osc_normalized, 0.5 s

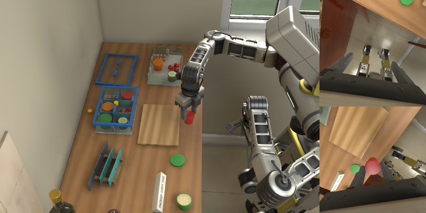R 455 -114 147, 0 0 -100, -82 -57 0, 44. L 277 92 172, 0 0 -100, 0 -100 0, 110. Base. Camera 670 945 1305, -7 -69 -72, -99 11 -2

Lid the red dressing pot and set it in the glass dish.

[0.000, 0.000, 0.000, 0.000, 0.000, 0.000, 0.46, 0.000, 0.000, 0.000, 0.000, 0.000, 0.000, -1.00, 0.063, 0.000, -0.005]
